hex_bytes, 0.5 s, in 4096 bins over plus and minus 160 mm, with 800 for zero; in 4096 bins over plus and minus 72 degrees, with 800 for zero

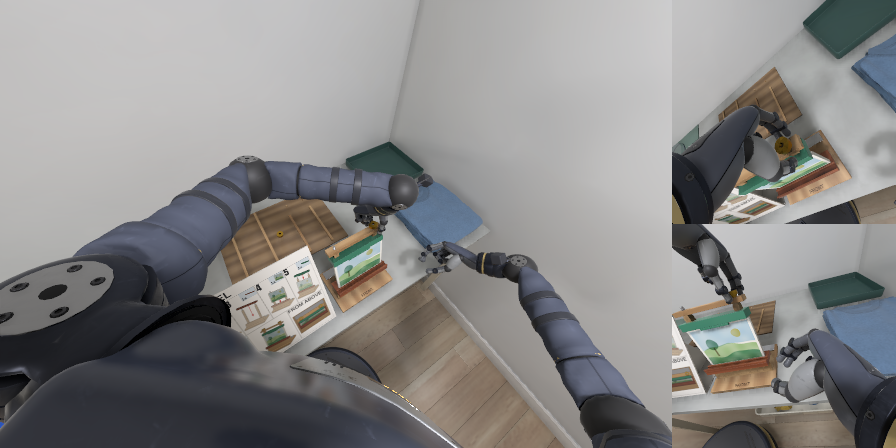R 283 642 297, -74 64 -18, -23 0 97, 25, tips 16 27 124, 23 68 126, 7 67 125, -10 40 66, -22 39 60. L 115 557 383, 12 98 -17, 52 -21 -83, 34, tips 15 -22 124, 24 -71 125, 6 -72 125, -10 -40 66, -22 -39 59. Base. Head 22 55. Camera 1586, 0 82 57, 100 0 0

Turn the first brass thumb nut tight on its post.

800800800800800800BC88008008008008008008008008008008008008008008008008047807FB800776A307FE7FC80D800800800800800800800800800800800800800800800800800
